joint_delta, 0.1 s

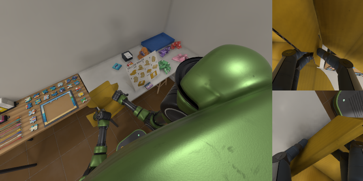R joints -15 0 88 -29 -63 -129, 499 -152 28, -5 1 -100, -88 48 5, 38, tips 0 -31 145, 12 38 148, -12 9 142. L joints -32 -6 91 -46 -76 -43, 506 69 50, 57 -18 -80, 14 98 -13, 0, tips 0 5 142, 12 -10 146, -12 -6 147. Torso joints 716. Base. Camera 85 -39 925, 41 -30 -86, -59 -80 0

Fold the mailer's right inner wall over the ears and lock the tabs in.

R490497495488489523484t500529491i500473494m500498499 L505510479498507502500t500484492i500519492m500519491
